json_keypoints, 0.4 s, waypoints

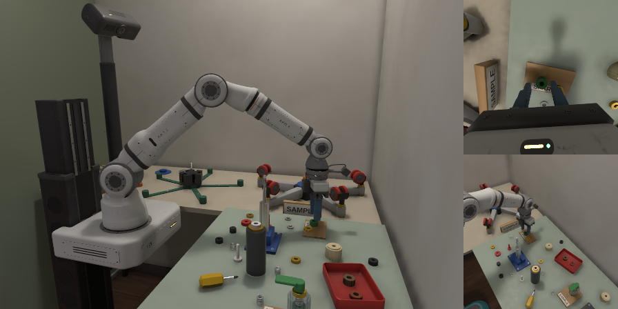R 660 179 49, -1 -1 -100, 30 -96 0, 40. Camera 704 -822 465, -30 93 -22, 95 31 -1
{"arm": {"points": [660.3, 179.3, 168.8, 650.8, 207.2, 48.7, 668.5, 150.2, 48.9]}}

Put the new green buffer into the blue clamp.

{"arm": {"points": [659.8, 176.0, 135.8, 650.2, 204.3, 15.8, 667.9, 147.3, 15.8]}}
